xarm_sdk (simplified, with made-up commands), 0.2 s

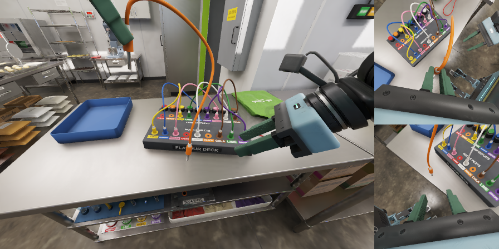R 404 -122 1092, 26 59 -76, 87 -49 -8, 46. L 459 103 1278, 22 -39 -90, -88 -47 -1, 14. Base. Head 0 37. Camera 215 0 1283, 80 0 -60, 0 -100 0
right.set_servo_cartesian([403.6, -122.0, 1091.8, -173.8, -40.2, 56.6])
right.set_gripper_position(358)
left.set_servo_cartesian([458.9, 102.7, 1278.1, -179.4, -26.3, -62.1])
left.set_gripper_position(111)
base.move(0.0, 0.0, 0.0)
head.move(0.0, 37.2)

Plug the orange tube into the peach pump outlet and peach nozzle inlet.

right.set_servo_cartesian([409.2, -91.1, 1059.7, -171.8, -38.8, 55.4])
left.set_servo_cartesian([458.9, 103.0, 1278.4, -179.4, -26.4, -62.1])
left.set_gripper_position(0)
head.move(-0.1, 37.2)
